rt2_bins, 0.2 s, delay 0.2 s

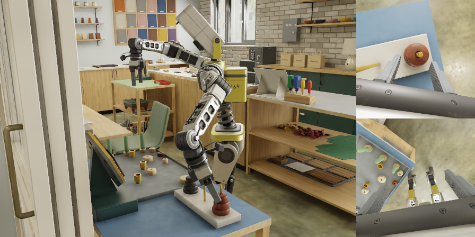R 465 -23 1183, 0 0 -100, 0 -100 0, 110. L -30 739 913, -41 -11 -91, -26 96 0, 58. Base. Camera -127 1788 1417, 19 -95 -23, -98 -19 -3

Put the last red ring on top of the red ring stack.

0 128 128 128 128 128 128 0 161 116 132 128 128 132 133 128 128 128
